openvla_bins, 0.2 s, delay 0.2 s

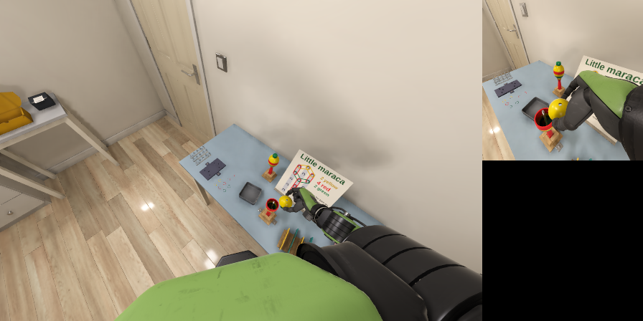R 186 164 649, -52 35 78, 29 -78 55, 31, tips 15 15 124, 15 76 125, 6 45 63, -10 43 55. Base. Head -12 55. Camera 862, 0 -57 -82

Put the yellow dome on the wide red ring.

115 129 135 127 132 134 41 128 128 128 128 128 128 128 128 128 128 128 128 128 128 128 128 128
